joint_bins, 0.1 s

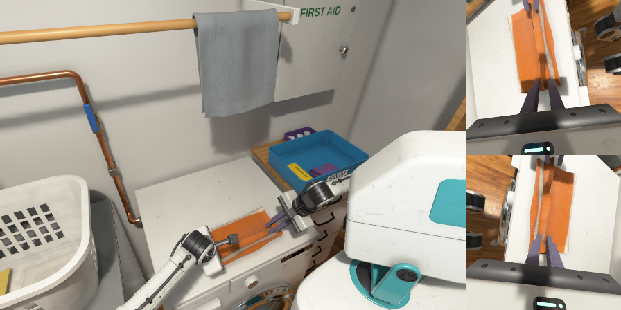R joints 84 41 -79 131 67 -80 0, 421 -57 55, 39 29 -87, 92 -7 39, 15. L joints 104 64 -102 130 84 -59 -30, 435 161 54, 35 -35 -87, -92 7 -39, 22. Torso joints 289. Base. Camera 15 352 808, 68 -41 -60, -51 -86 1

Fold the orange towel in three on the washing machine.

129 127 130 129 136 126 129 86 132 128 127 129 136 124 127 100 128 128 128 128
